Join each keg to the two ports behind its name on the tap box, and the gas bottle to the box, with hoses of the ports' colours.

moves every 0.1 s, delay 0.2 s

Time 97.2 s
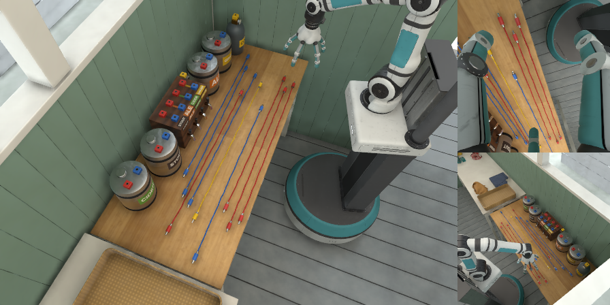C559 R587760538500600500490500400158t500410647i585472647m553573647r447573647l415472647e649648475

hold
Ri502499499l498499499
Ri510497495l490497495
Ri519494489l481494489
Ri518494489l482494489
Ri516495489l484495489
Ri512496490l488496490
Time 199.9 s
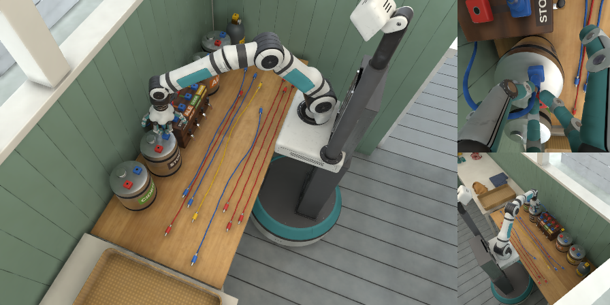C559 R429785453490599499512500401009t500490647i585472646m508511648r492511648l426476650e532691464

Rt500505497i480507504m497496498r503497498l518506502
Rt500504497i482506503m496495496r504495497l517506501
Rt500503497i483506502m495493495r505494496l516505501
Rt500502497i484505501m494492494r506493495l516505500
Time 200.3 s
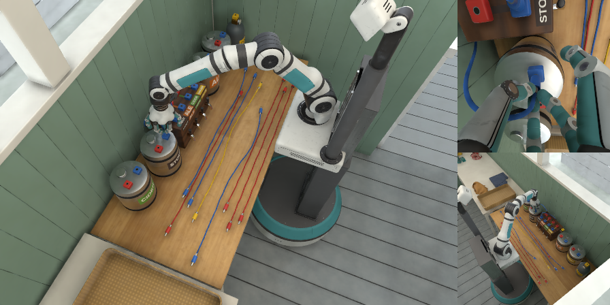C559 R429785453490599499512500401006t500491647i563479652m507510648r493510648l446483653e532691464

Ri484505501m493492494r506493495l516505499
Rt500504498i484505500m492492494r507493495l516505498
hold
hold
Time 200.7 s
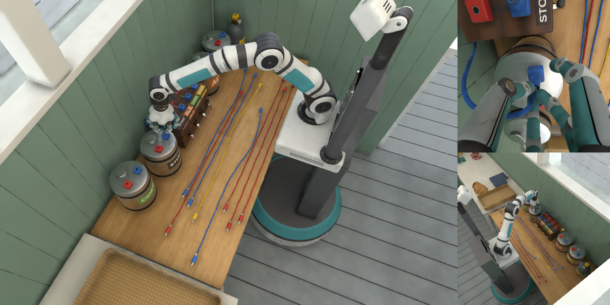C559 R429785453490599499512500401005t500488646i544485653m506507646r494507646l465489653e532691464

R502497501
hold
hold
R502498501
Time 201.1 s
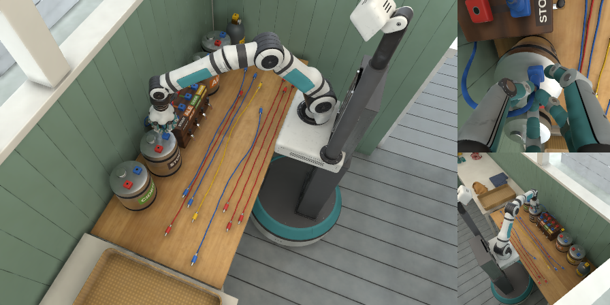C559 R429785453490599499512500401004t500488647i536488653m506507646r494507646l473491652e533690464

hold
hold
R501502501
R502507501
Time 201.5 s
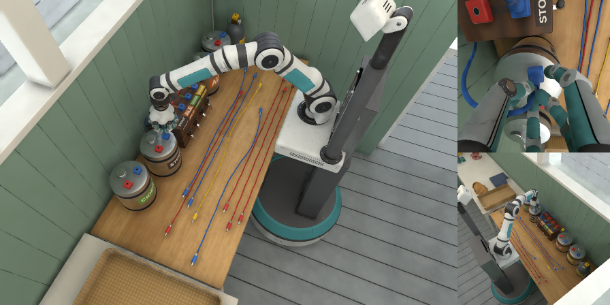C559 R430785453490599499512500401004t500488647i536488653m506507646r494507646l473491651e533690464

R502511501
R502515500t500504500i484505497m500503502r500503501l515505496
R502518500t500506499m501505503r501506502
R502522501t500509498i484505497m502508505r501508502l515505496
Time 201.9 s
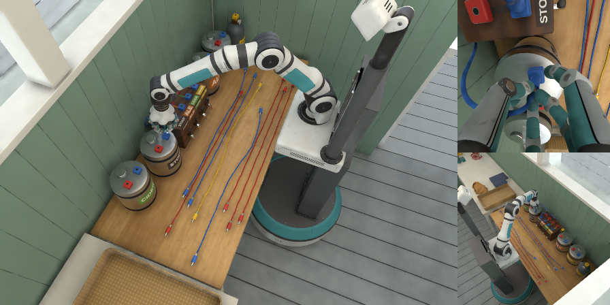C559 R430786453489599499512500401004t500487647i535488653m505506645r494506646l474492651e532690464

R501522502t500512495i485505496m505509506r502503500
R501520502t500513493i488504496m506507506r502498499l507502497
R500512500t500511492m507505505l509501496
R500508500
